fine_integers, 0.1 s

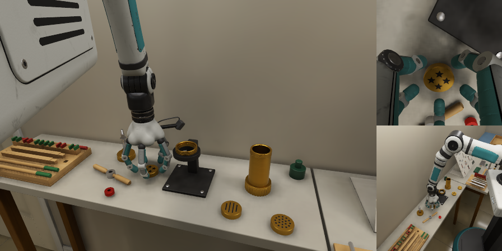R 547 -102 27, -1 0 -100, -67 74 0, 66, tips 0 -41 147, 38 -13 147, 24 33 147, -24 33 147, -38 -12 147. Base. Camera -67 -163 433, 90 -9 -42, -12 -99 -5
54708,-10211,2701,11235,-29289,-49,6592,0,-4095,14685,3835,-1263,14695,2384,3329,14683,-2389,3330,14683,-3821,-1232,14695,0,0,0

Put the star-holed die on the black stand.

54758,-10167,1667,11242,-29324,-11,6622,0,-4086,14660,3843,-1246,14763,2417,3339,14647,-2421,3339,14647,-3851,-1247,14704,-31,-14,-1
